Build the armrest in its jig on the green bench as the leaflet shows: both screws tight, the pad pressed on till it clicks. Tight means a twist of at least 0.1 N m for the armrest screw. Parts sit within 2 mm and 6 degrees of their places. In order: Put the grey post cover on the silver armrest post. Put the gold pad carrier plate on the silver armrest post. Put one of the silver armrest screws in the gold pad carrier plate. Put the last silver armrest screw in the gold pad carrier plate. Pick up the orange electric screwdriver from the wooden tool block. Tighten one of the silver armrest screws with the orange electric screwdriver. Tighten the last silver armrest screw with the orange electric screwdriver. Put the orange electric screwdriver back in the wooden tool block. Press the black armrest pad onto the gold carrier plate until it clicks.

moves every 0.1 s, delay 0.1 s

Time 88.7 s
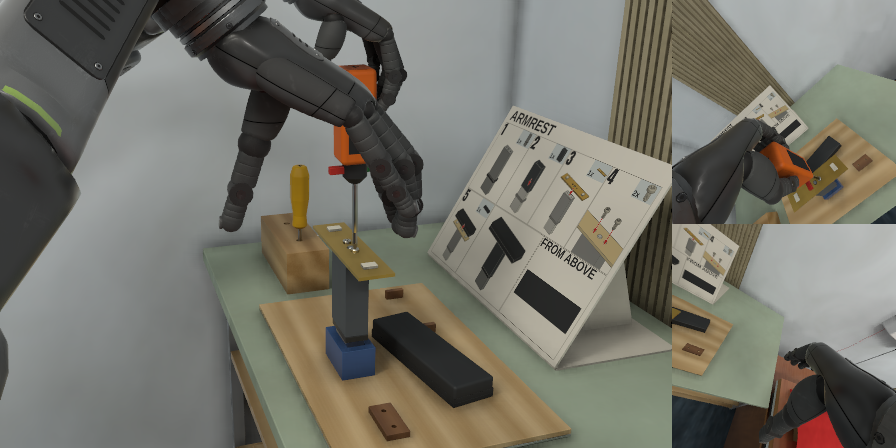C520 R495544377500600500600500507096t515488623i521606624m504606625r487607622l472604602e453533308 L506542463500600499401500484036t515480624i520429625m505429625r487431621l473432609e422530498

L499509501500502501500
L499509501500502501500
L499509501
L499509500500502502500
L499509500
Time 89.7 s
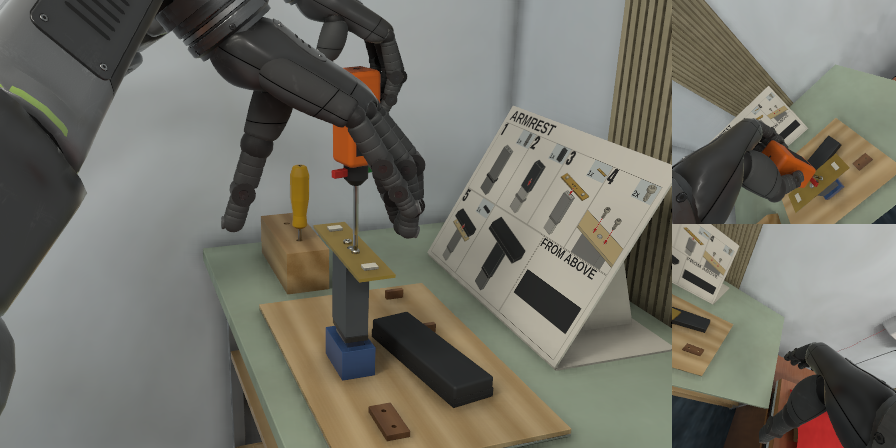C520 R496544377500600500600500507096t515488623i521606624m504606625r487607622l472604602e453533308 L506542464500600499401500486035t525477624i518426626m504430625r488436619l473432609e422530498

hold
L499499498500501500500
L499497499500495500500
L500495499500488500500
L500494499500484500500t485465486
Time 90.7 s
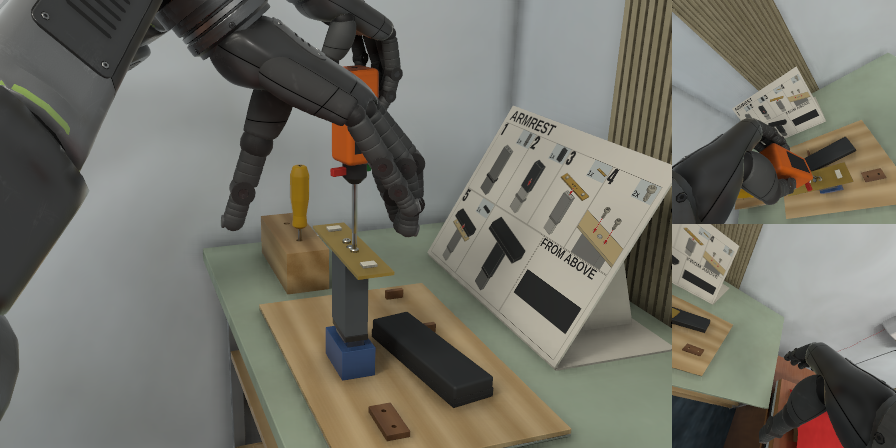C520 R496544377500600500600500507096t515488623i521606624m504606625r487607622l472604602e453532307 L507541464500600498417499445036t508480624i521430625m505429626r488428621l473432609e426526492

L499494499501482500500e507490486
L499495499500483500500t504462487i499516495r500509497
L500500500500489501500t507462488
hold
L499500500t509462487
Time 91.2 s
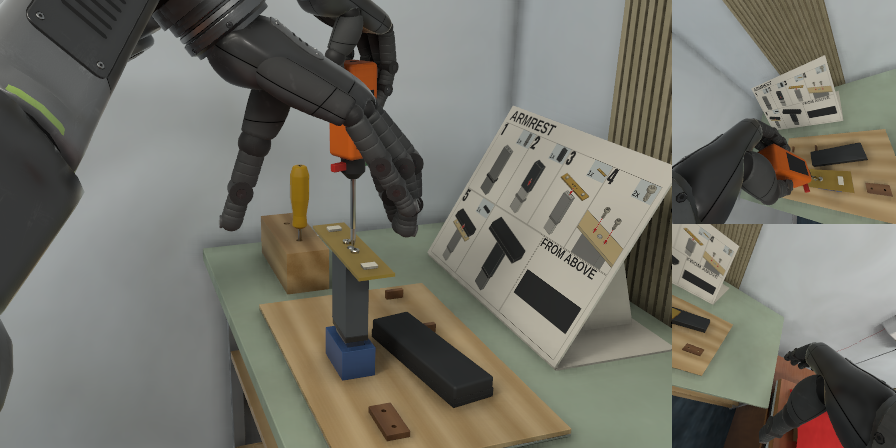C520 R495544377500600500600500507096t515488623i521606624m504606625r487607622l472604602e453532308 L507540464501600499432500427036t506480624i522431625m505428626r489427621l473432609e429523488

hold
Lt509462487
hold
L499496499
L498488501
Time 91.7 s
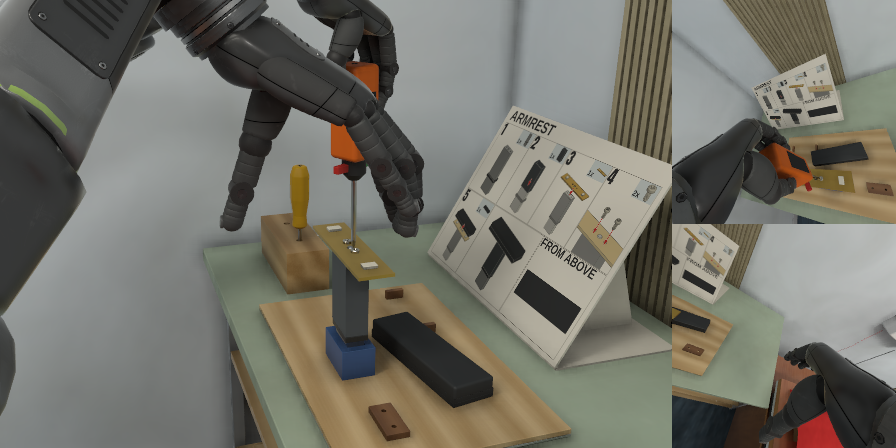C520 R495544377500600500600500507096t515488623i521606624m504606625r487607622l472604602e453533308 L507540464500600499432500427036t511480624i522429626m505428626r489428620l473432609e429523487

L495480505500501500500t507462487i499519494r499507498
L489482519500503500500
L483488534500505500500
L481492546500506500500
L481491552500507500500e473507528
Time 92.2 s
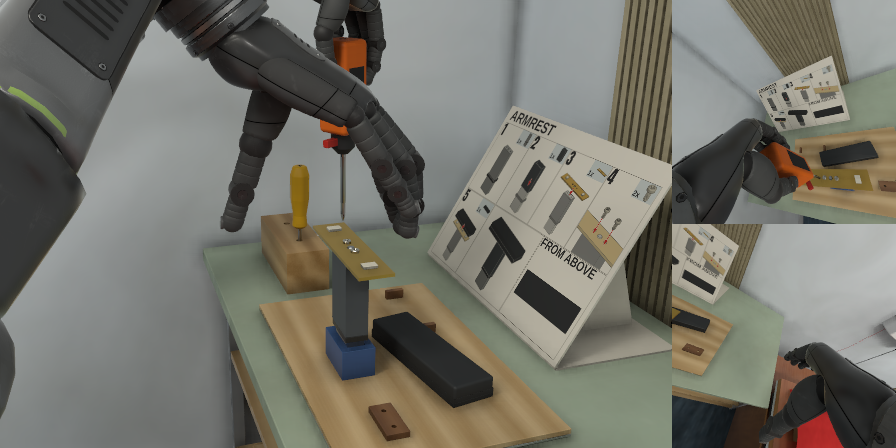C520 R495544377500600500600500507096t515488623i521606624m504606625r487607622l472604602e453533308 L502534474500600499428499431036t514480624i522428626m505428626r488429620l473432609e425522492

L482491553500507500500e475505524
L483490552500507500500e477504520
L484489551501507500500e480504516
L484489553501507500500e481505514
L484491553500507500500e485504511
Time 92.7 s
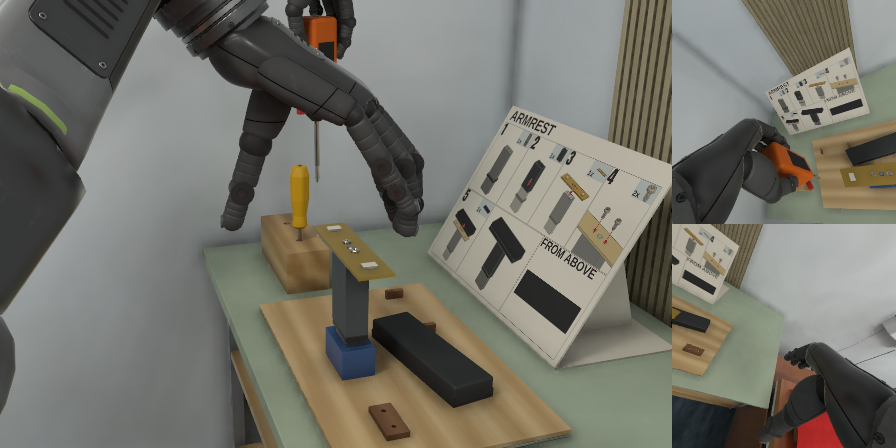C520 R495544377500600500600500507096t515488623i521606624m504606625r487607622l472604602e453533308 L494530503500600499420499441036t514479624i522428626m505428626r487429620l473432609e412525504

L485493553500507500500e488502508
L485495553501507500500e491502506
L485497553501507500500t505463487i499521494m499509497r501507499e493501504
L486501552501507500500e495500502
L486507552501507500500e498500501
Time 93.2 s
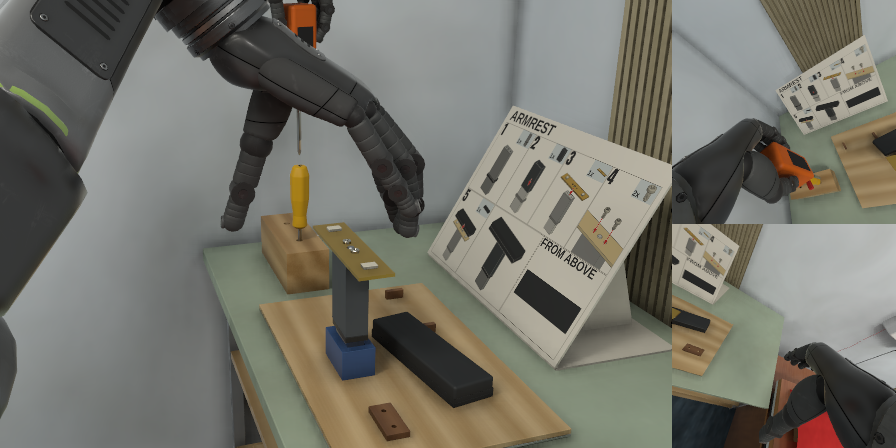C520 R495544377500600500600500507096t515488623i521606624m504606625r487607622l472604602e453533307 L487529535499600499412499453036t516480624i521428626m504429625r488430620l473432609e404527509

L487515550501507500500
L488522546500507500500
L490531538500506500500
L492537530501506500500
L493541521501506500500
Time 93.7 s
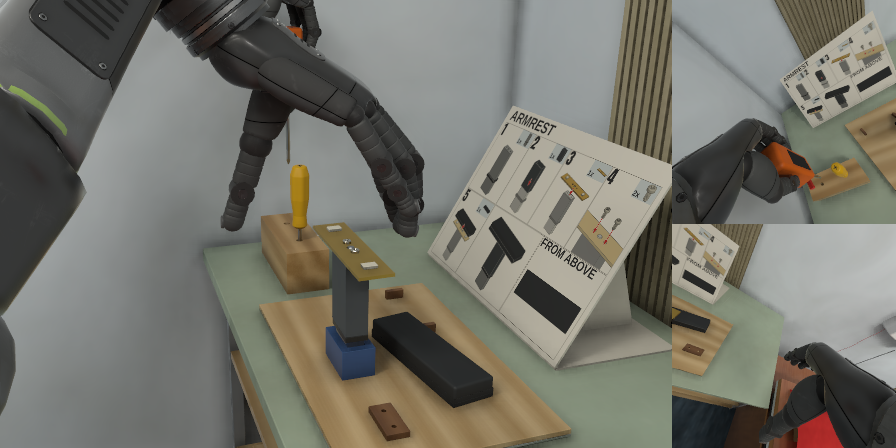C520 R495544377500600500600500507096t515488623i521606624m504606625r487607622l472604602e453533307 L482544558499600499407498464036t516480624i521428626m504429625r488431620l473432609e404531511

L495539514501506500500
L497534506501505500500
L498529502500504500500
L498524499
L498519498500501500500
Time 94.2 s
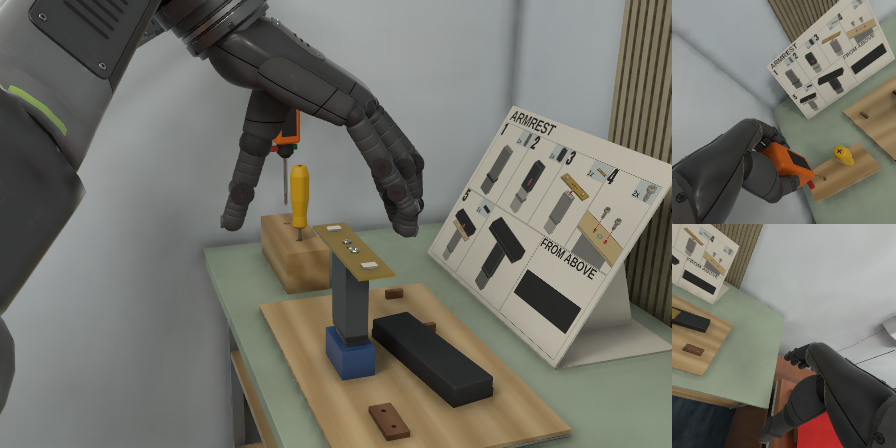C520 R495544377500600500600500507096t515488623i521606624m504606625r487607622l472604602e453533307 L481563562498600499404498472036t516480624i521428626m504429625r488431620l473432609e399542515

L498510498
hold
hold
L499497499
Lt502462487r500506498
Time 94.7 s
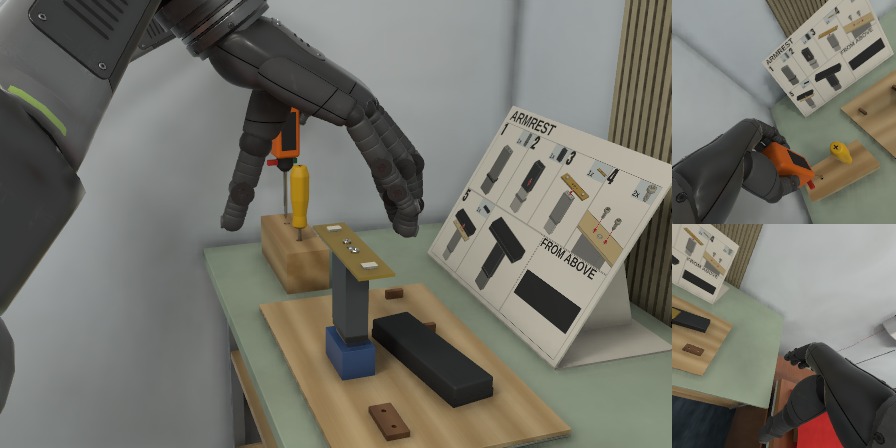C520 R495544377500600500600500507096t515488623i521606624m504606625r487607622l472604602e453533307 L480566562498600499404498472036t516480624i521428626m504429625r488431620l473432609e398544516

hold
L499499499500503500500
L499503499500508500500
L499507499500509500500e504499497
L499509499
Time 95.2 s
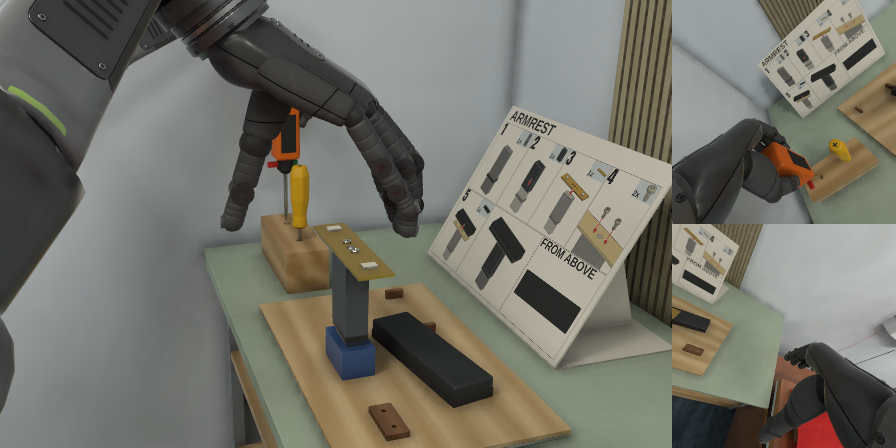C520 R495544377500600500600500507096t515488623i521606624m504606625r487607622l472604602e453533307 L481568563498600499402498480036t516479625i521428626m504429625r488431620l473432609e399544516

L498511499
L498517498
L499520498t501463487m501508498
L499521499
L499518499
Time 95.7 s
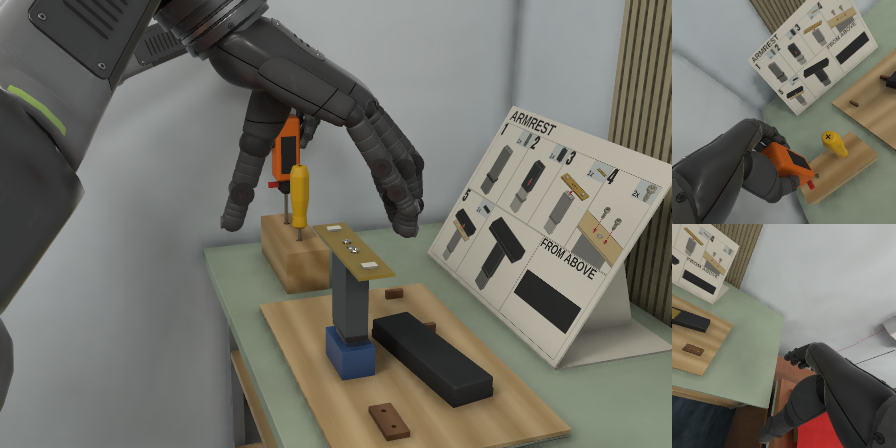C520 R495544377500600500600500507096t515488623i521606624m504606625r487607622l472604602e453533307 L481578563498600499402498481036t516479624i521428626m504429626r488431620l473432609e396548517

L498515498
L499509498
L499506498
L499502499
hold
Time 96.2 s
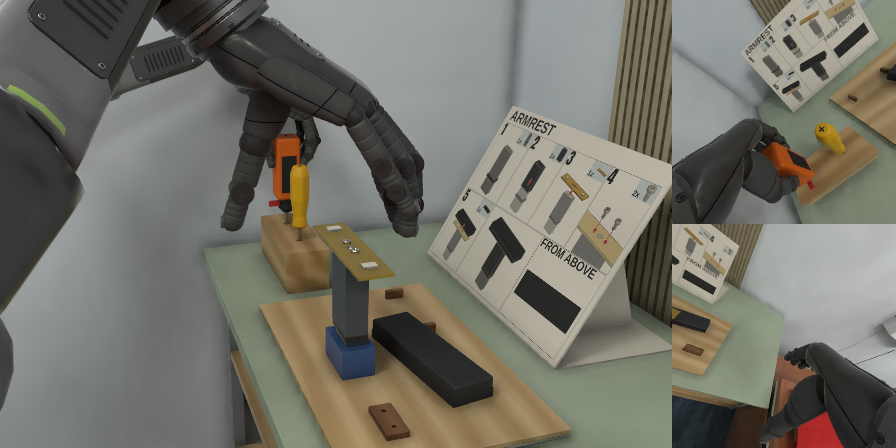C520 R495544377500600500600500507096t515488623i521606624m504606625r487607622l472604602e453533307 L481584563498600499402498481036t516479624i521428626m504429626r488431620l473432609e394550518

L498499499
hold
hold
L499497499
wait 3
L499499498t500466490i499519495r501505499
Lt500484497i500509498m500504499r500502500
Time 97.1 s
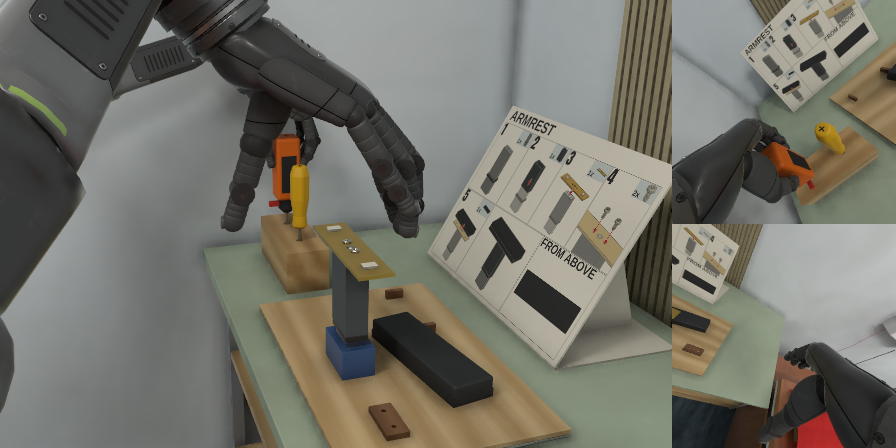C520 R495544377500600500600500507096t515488623i521606624m504606625r487607622l472604602e453533307 L481584563498600499402498481036t516479624i521428626m504429626r488431620l473432609e394551518

Lt500501500i500499500m500499500r499500500
Lr500499500l500499500
Lt500501500i500498500m500498500r500498500l500498500
Lt500501500i500498500m500498500r500497500l500497500
L499498499t500503500i500496500m500496500r500496500l500495500
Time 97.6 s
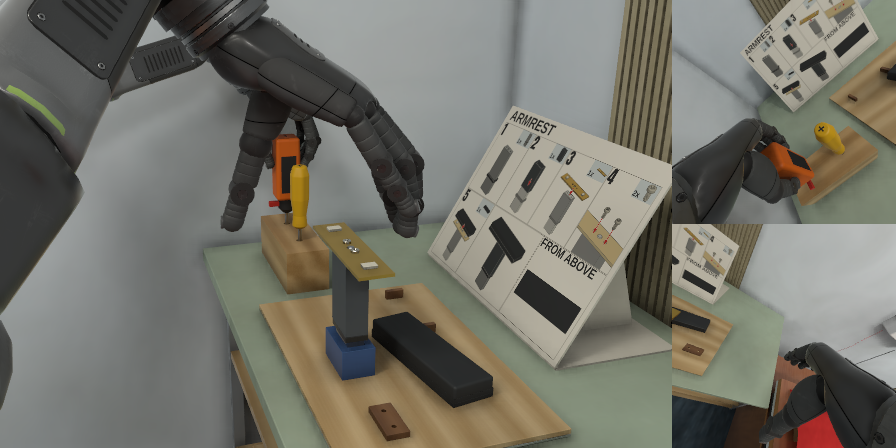C520 R495544377500600500600500507096t515488623i521606624m504606625r487607622l472604602e453533307 L481585563498600499402498481042t516483625i521426626m504427626r487428620l472431609e394551518

Lt500508500i500492500m500491500r500490501l500487500
Lt500511500i500488500m500487500r500485501l500482500
Lt500513500i500485500m500484500r500483501l500481498
Lm500490500r500488500
Lt499505499i500495499r500495500
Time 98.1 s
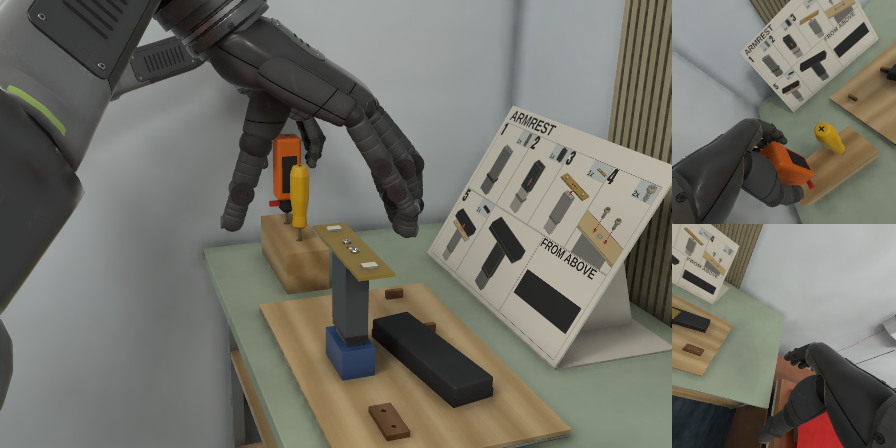C520 R495544377500600500600500507096t515488623i521606624m504606625r487607622l472604602e453533307 L481585563498600499402498481074t516497625i521408626m504409626r487408622l472407608e395551518

hold
L499491499
L498482499
L499470498
L500462497
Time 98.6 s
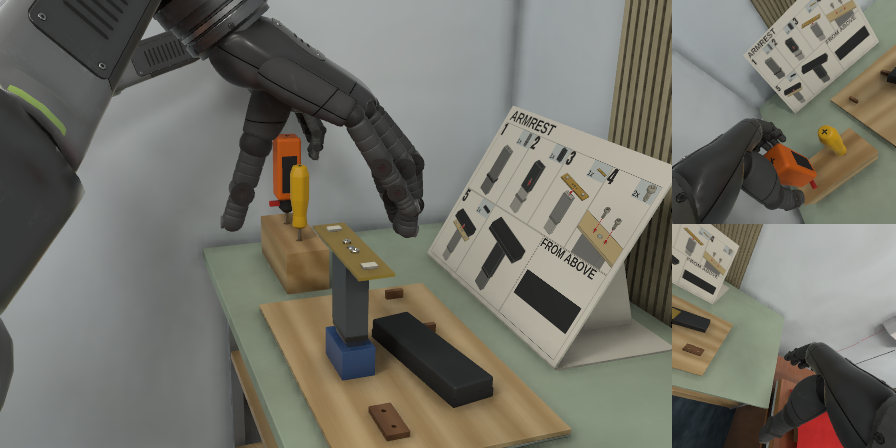C520 R495544377500600500600500507096t515488623i521606624m504606625r487607622l472604602e453533307 L480580563498600499402498481076t515499624i521407625m504408626r487407622l472406608e395549518

L505465491501499500500
L511475482503499500500
L519488471504498501500
L525499462505497501500
L529507457505497501500
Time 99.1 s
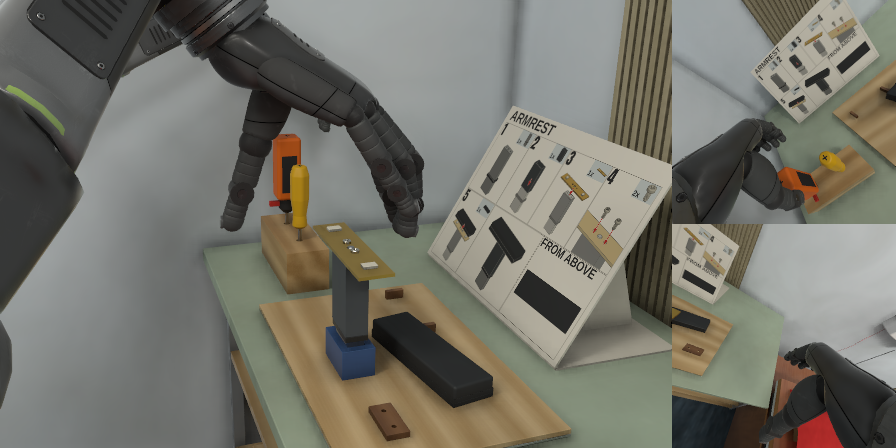C520 R495544377500600500600500507096t515488623i521606624m504606625r487607622l472604602e453533307 L488568552497600504403498478076t515499624i521407625m504408626r487407622l472406608e399545516

L530511456505497501500e511501496
L529514455505497501500
L528516455505497501500
L527518456505497501500
L528519456505497501500
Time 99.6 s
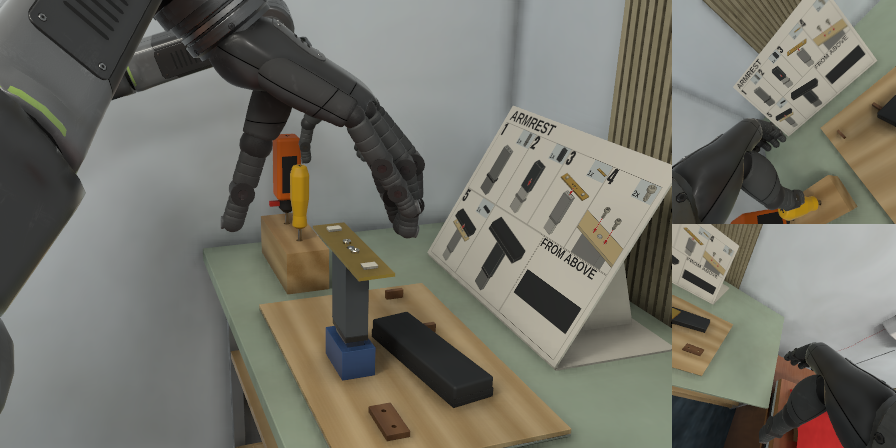C520 R495544377500600500600500507096t515488623i521606624m504606625r487607622l472604602e453533307 L503577530494599513404498472076t515499624i521407625m504408626r487407622l472406608e407547513

L527518456505497501500
L527518455505497501500e529501482
L526518455505497501500e529500480
L525517454505497501500
L524517454505497501500
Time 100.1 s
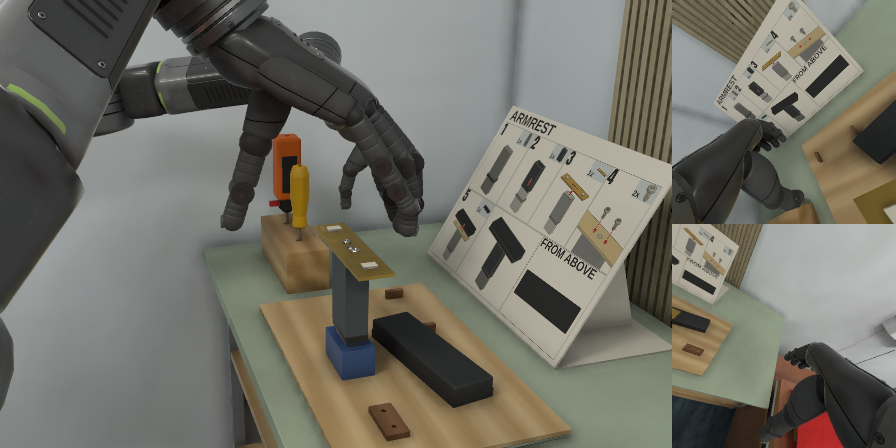C520 R495544377500600500600500507096t515488623i521606624m504606625r487607622l472604602e453532307 L516586509492597521406499467076t515499624i521407625m504408626r487407622l472406608e418548506

L524517454505497501500
L523518454505497502500
L522519453505497502500
L521518452505498501500e533505458
L519517452506497501500e529505455
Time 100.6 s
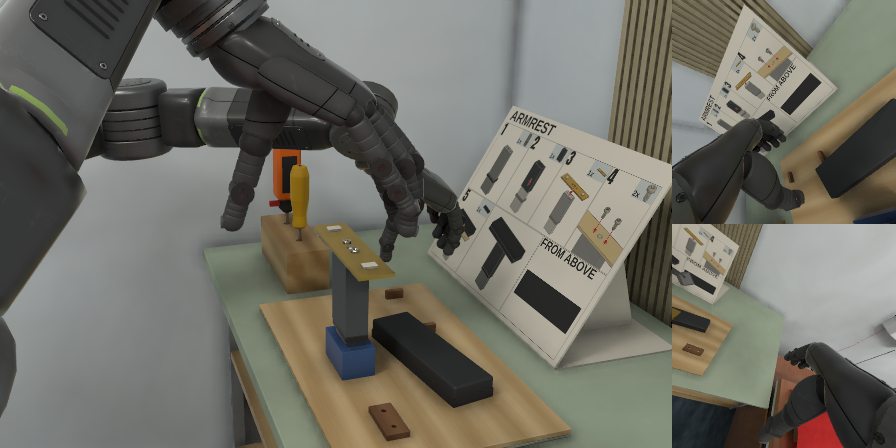C520 R495544377500600500600500507096t515488623i521606624m504606625r487607622l472604602e453533308 L530597483487595530408499462076t515499624i521407625m504408626r487407622l472406608e438551485

L516515454506497501500e527506452
L513515454505498502500e523508451
L508514459504498502500e517508457
L502516464503498501500
L499518476503498501500
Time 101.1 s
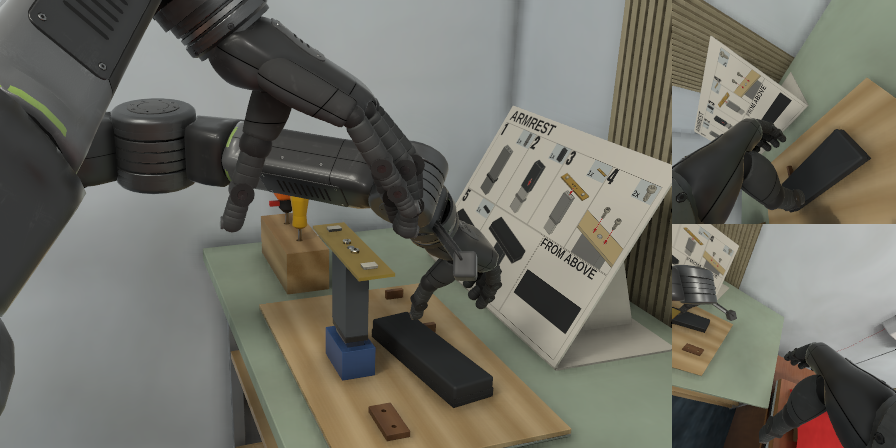C520 R495544377500600500600500507096t515488623i521606624m504606625r487607622l472604602e453533308 L535606461483591537410500457076t515499624i521407625m504408626r487407622l472406608e448555463

L498520489
L498516497
L498506500
hold
hold
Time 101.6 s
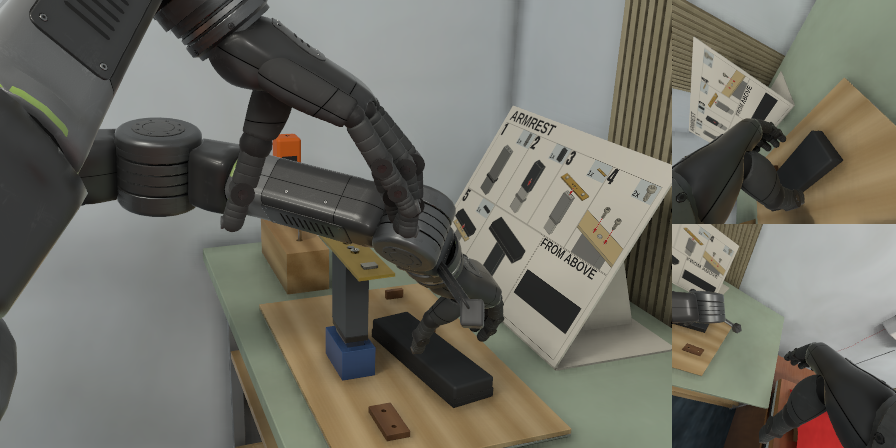C520 R495544377500600500600500507096t515488623i521606624m504606625r487607622l472604602e453533308 L535612458482591538410500456076t515499624i521407625m504408626r487407622l472406608e449558460

hold
L499499500
hold
L499504500
L499512500
L499518500
L499518500
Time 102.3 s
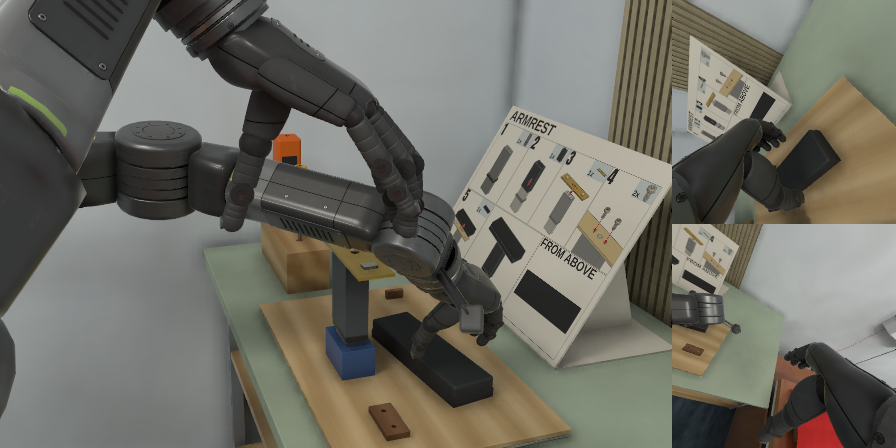C520 R495544377500600500600500507096t515488623i521606624m504606625r487607622l472604602e453533308 L535616458482591538410500456076t515499624i521407625m504408626r487407622l472406608e449561459

L498517500
L498514499
L498509500
hold
hold
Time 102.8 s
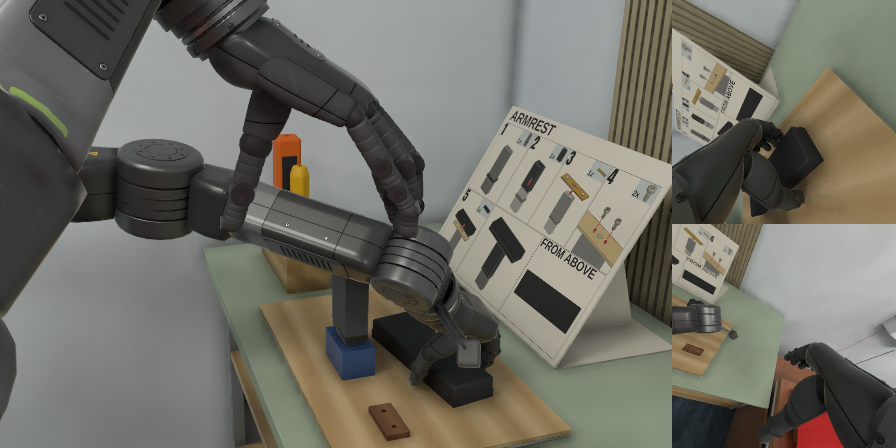C520 R495544377500600500600500507096t515488623i521606624m504606625r487607622l472604602e453533308 L535624458481591538410500456076t515499624i521407625m504408626r487407622l472406608e448564458

L499498500
hold
Lt500494500i500506500m500504499r500504500l500503501
Lt500493500i500507500r500505500l500504501
Lt500493501i500507501m500505500r500505500l500504501
Lt500494500i500506500m500505500r500505500l500507501
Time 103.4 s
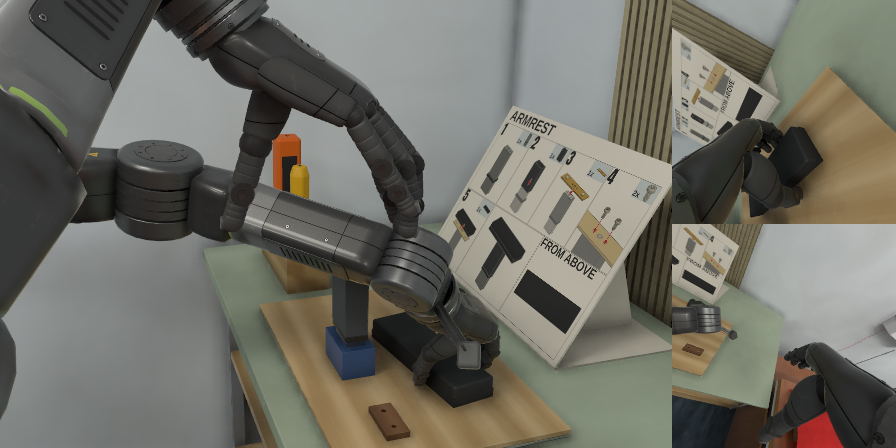C520 R495544377500600500600500507096t515488623i521606624m504606625r487607622l472604602e453533308 L535624458482591538410500456066t515493624i521413625m504412625r487411622l472410609e448564458

Lt500495500i500506500m500505500r500505500l500507500
Lm500505500r500505500
Lt500496500i499500500m500505500r500505500l500505500
Lt500501500m500505500r500505500l500506500
Lt501491500i500505500m500502500r500505500l500503500
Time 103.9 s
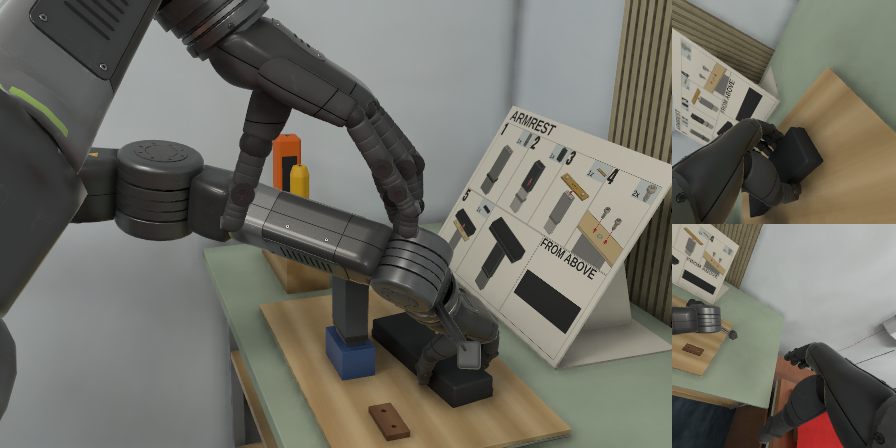C520 R495544377500600500600500507096t515488623i521606624m504606625r487607622l472604602e453533308 L535624458482591538410500456056t515489624i521417625m504419625r487419622l472421609e448564458

Lt502475496i500513499m500505499r500503500
Lt503461490i500519497m500508498r500504499
Lt503461489i499519497m500509498r500505499
Lt503461489i499522496m500512498l500502500
hold
Li500523496r501506499
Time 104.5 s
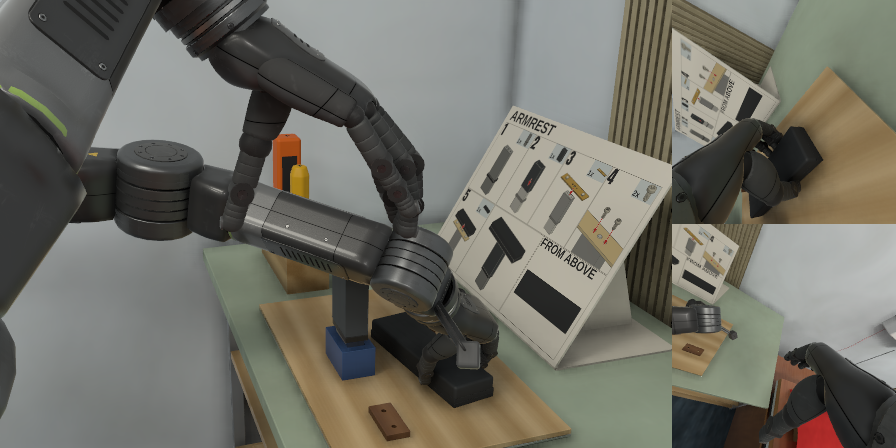C520 R495544377500600500600500507096t515488623i521606624m504606625r487607622l472604602e453533308 L535624458482591538410500457052t515486624i521419625m504419625r487419621l472423609e448564458

Lm500512497
L498499501
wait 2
L499489500
L499477500
L501462500500501500500
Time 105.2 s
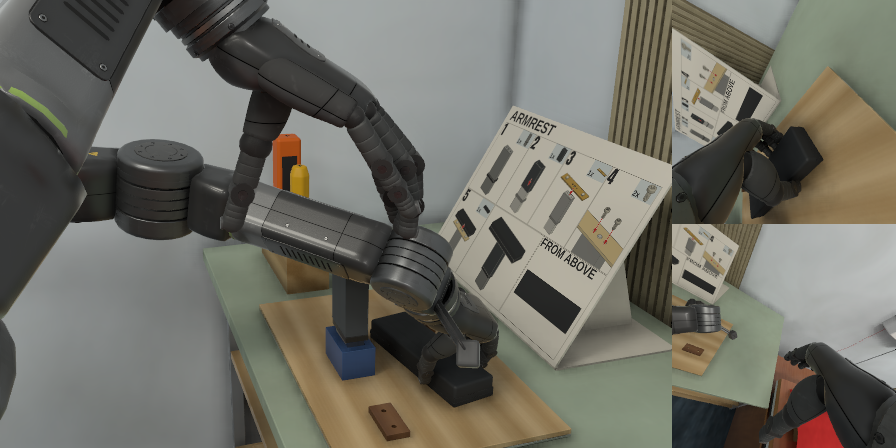C520 R496544377500600500600500507096t515488623i521606624m504606625r487607622l472604602e453533308 L535621458482591538410500456052t516486624i521419625m504419625r487420621l472423609e448562459

L502453500499503501500e501475500
L500446501499504502500t501461489e501471501
L497444501499504503500e499472503
L490445500499504503500e497474509
L483446500500504503500e493474515
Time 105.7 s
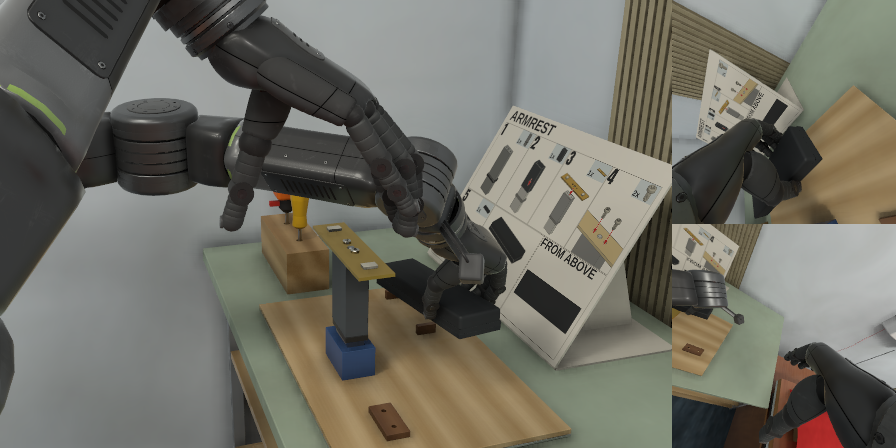C520 R495544377500600500600500507096t515488623i521606624m504606625r487607622l472604602e453533308 L535596459481591537408496462052t516486624i521419625m504419625r487420621l472423609e448548463

L474451500500504502500e489475523
L467458499499503503500
L463467499499503503500t500461489
L462477498499503503500
L465489498499503502500
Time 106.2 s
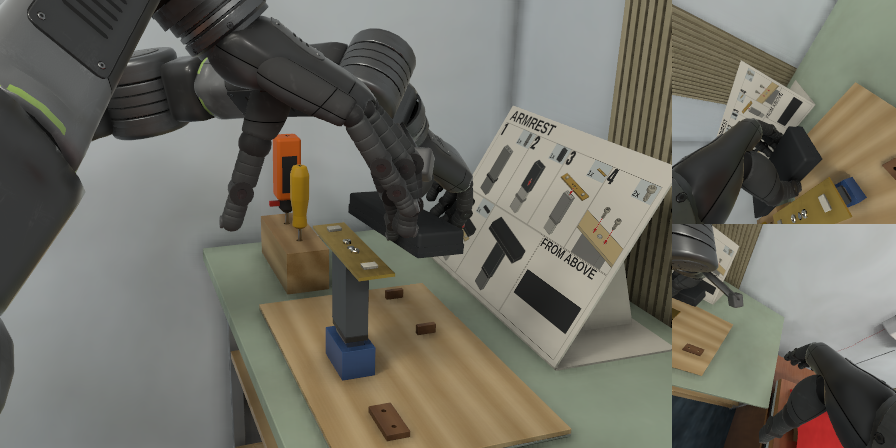C520 R495544377500600500600500507096t515488623i521606624m504606625r487607622l472604602e453532308 L522576459480590538406493467052t516486624i521419625m504419625r487420621l472423609e442539475

L470496498499502502500
L479506498500501502500
L487512498e497503506
L494510498500500501500
hold
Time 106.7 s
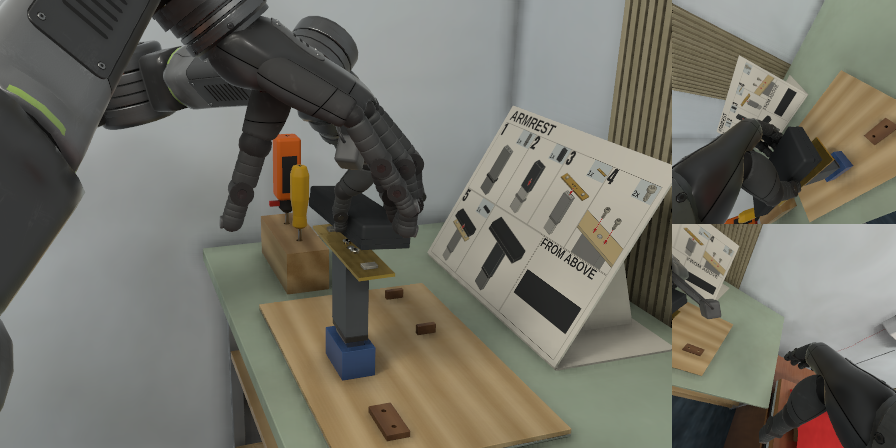C520 R495544377500600500600500507096t515488623i521606624m504606625r487607622l472604602e453533308 L509576458479590538405490471052t515486624i521419625m504419625r487420621l472423609e436539485

hold
hold
hold
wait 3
L499500499501500500500
L499502499502500501500
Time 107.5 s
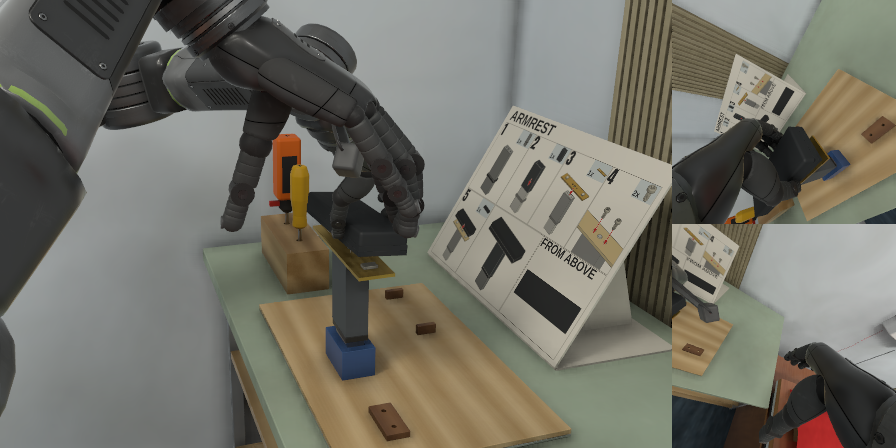C520 R495544377500600500600500507096t515488623i521606624m504606625r487607622l472604602e453533308 L509577458479590537405490471052t515486624i521419625m504419625r487420621l472423609e436539485

L500504499502500501500
L500504499503500501500
L499504499503501501500
L499504499503501501500
L499504500
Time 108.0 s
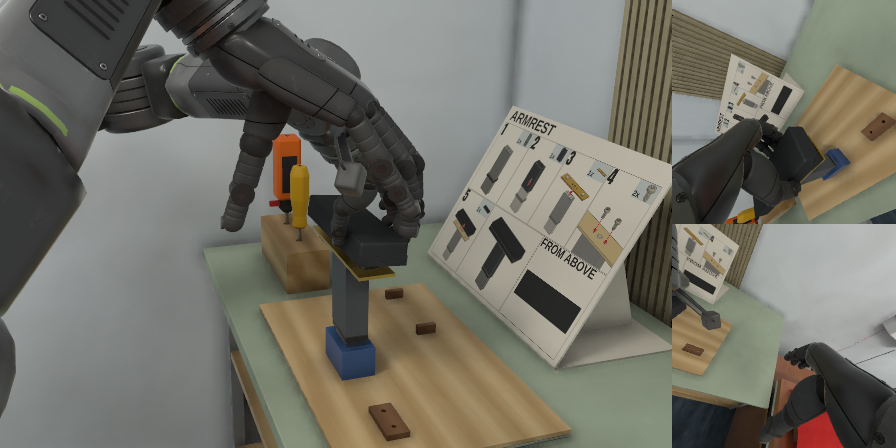C520 R495544377500600500600500507096t515488623i521606624m504606625r487607622l472604602e453533308 L509580458477588542405489471052t515486624i521419625m504419625r487420621l472423609e437540484

L499505500502500501500
L499505499
L499505499
L498503499t500461488m501512497r500505500
L497500499
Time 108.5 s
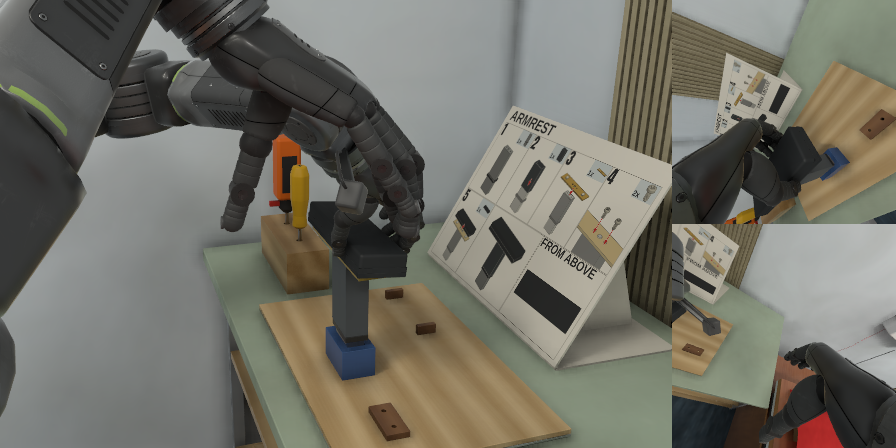C520 R495544377500600500600500507096t515488623i521606624m504606625r487607622l472604602e453533308 L509583458477587543405489471052t515486624i521419625m504419625r487420621l472423609e438542483

L495499498501500496500
L495500498503500491500
L496502499503500491500
L498502499
L500503500
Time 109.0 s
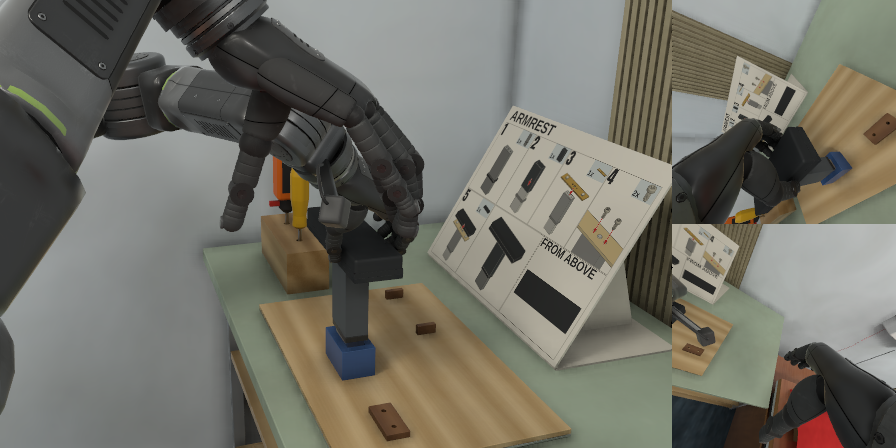C520 R495544377500600500600500507096t515488623i521606624m504606625r487607622l472604602e453533308 L508584457486588546404499471052t514486624i521419625m505419625r487419622l472423609e436543486

L500504500
L499505499
L499507500
L499508500
L500499500500500500500
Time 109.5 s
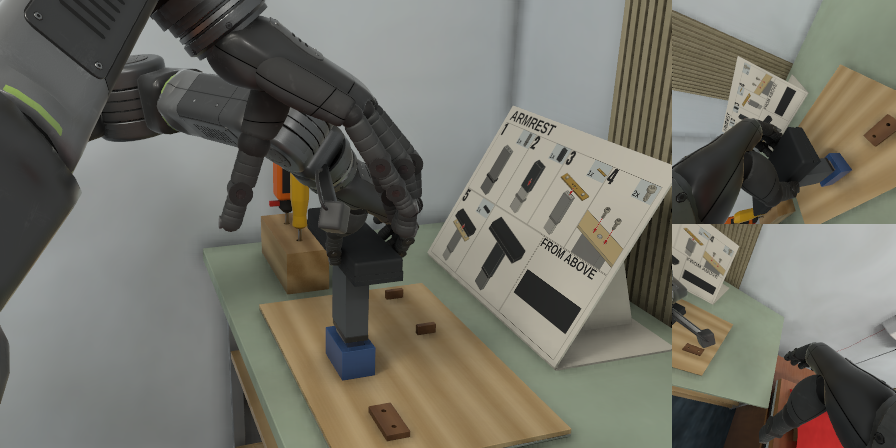C520 R495544377500600500600500507096t515488623i521606624m504606625r487607622l472604602e453533308 L508585457486588546404500471052t513486624i521420625m504419625r487419622l472423609e436544486

L499498500500500501500t504461489
hold
hold
hold
hold
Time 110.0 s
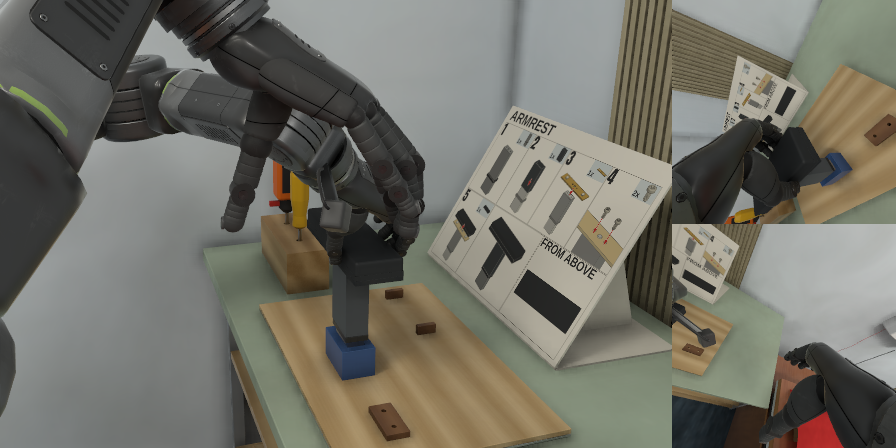C520 R495544377500600500600500507096t515488623i521606624m504606625r487607622l472604602e453533308 L508584457486588546404500471052t514486624i521420625m504419625r487419622l472423609e436543486

L499499500
L499498500
L499497500
hold
L499497499
hold
L499497499
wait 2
Lt501479497i499511499m500506499r500503500
Lt499500500i500501500m500501500r500500501
Lt500501500i500499500m500499500r500499500l500499500
Lt500501500i500498500m500498500r500498500l500498500
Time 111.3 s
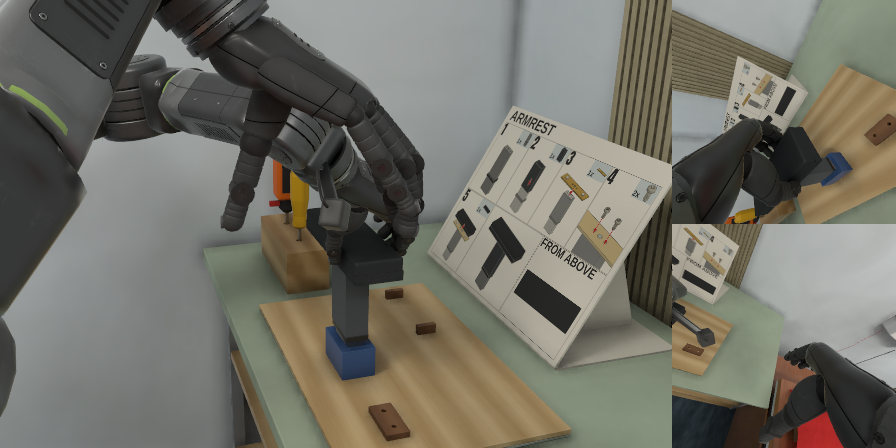C520 R495544377500600500600500507096t515488623i521606624m504606625r487607622l472604602e453532308 L508584458486588546404500471055t515488625i521419625m505419625r487419622l472423609e436543486

Lt500501500i500498500m500498500r500497499l500497500
Lt500502500i500498500m500497500r500497500l500496500
Lt500509499i500493500m500492500r500492500l500488500
Lt500512500i500487500m500487500r500488500l501488499
Lt500510500l501491498
